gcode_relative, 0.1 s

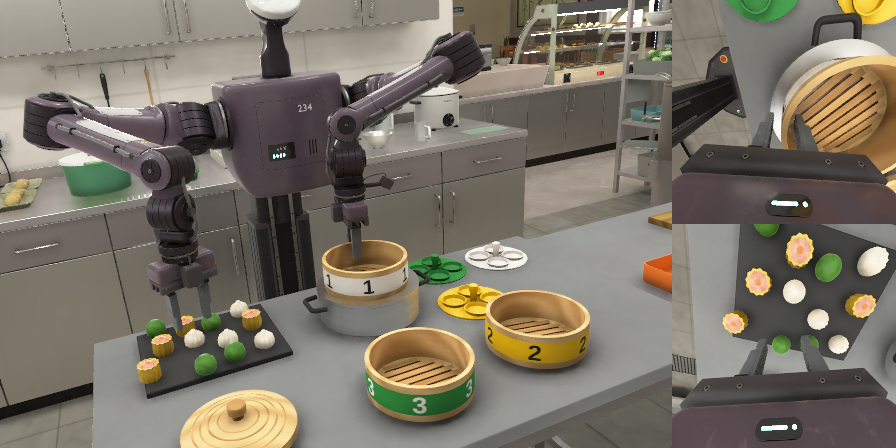R 417 -324 107, -1 0 -100, -34 94 0, 48. L 307 60 115, 0 0 -100, 98 -18 0, 29. Base. Camera 1375 -390 584, -88 34 -33, 38 92 -8

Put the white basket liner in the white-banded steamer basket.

T2 G91 G1 X0.0 Y0.0 Z0.0 A0.0 B0.0 C0.0 S33.2
